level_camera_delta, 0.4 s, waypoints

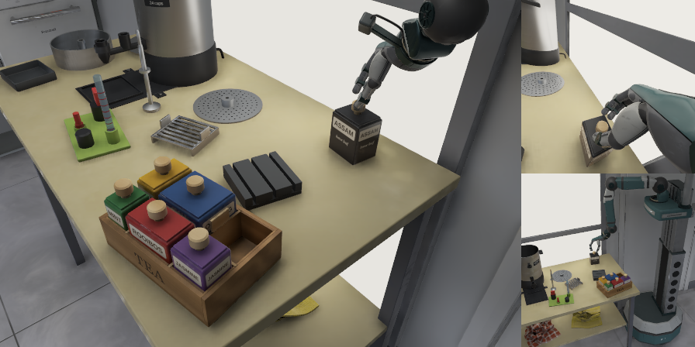R 174 351 667, -38 92 11, 27 0 96, 36, tips 15 21 125, 24 71 126, 6 72 125. Camera 473, 0 62 79, 100 1 0

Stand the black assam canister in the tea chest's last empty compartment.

R500516500500500500483t500508500i500488500m500492500
